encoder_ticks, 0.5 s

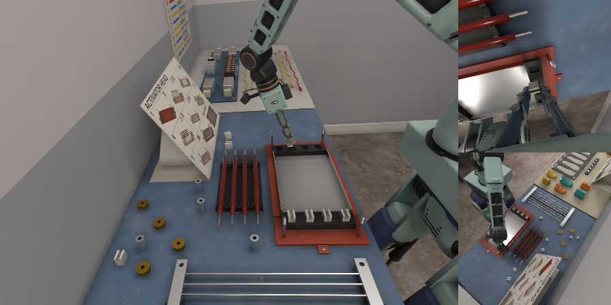R joints 20 45 -23 103 4 50 -43, 327 -300 83, -35 -1 -94, 3 -100 0, 23. Torso joints 403. Base. Camera 451 459 564, 8 -82 -57, -100 -4 -8
2272,2565,1791,3222,2094,2612,1559,23,403,0,0,2048

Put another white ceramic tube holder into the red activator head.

2289,2574,1789,3220,2103,2609,1560,14,403,0,0,2048
